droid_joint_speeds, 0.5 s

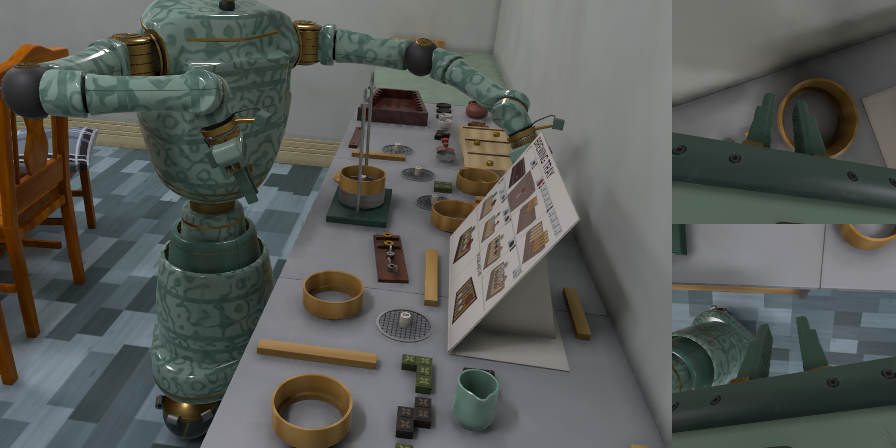R joints 104 61 -91 122 -114 80 -15, 482 -194 150, 21 32 -92, 82 -58 -1, 28. L joints 101 43 -110 49 -100 44 8, 748 457 86, 60 8 -80, 13 -99 -1, 21. Torso joints 241. Base. Camera 1382 -804 618, -66 61 -44, 66 75 4

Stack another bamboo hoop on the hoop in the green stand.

[0.00, 0.00, 0.00, 0.00, 0.00, 0.00, 0.00, 0.75, -0.22, -0.11, 0.10, -0.24, 0.12, -0.14, -0.10, 0.81, 0.000, 0.000, 0.000, 0.000]
